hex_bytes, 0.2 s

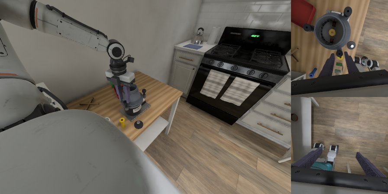R 315 209 -55, 0 100 0, 71 0 -71, 128. L -116 370 394, 0 100 0, 91 0 -42, 37. Base. Head 45 42. Camera 564, 0 67 74, 100 0 0

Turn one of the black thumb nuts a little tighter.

80080080080080080000080880485E800800800B61800800800800800
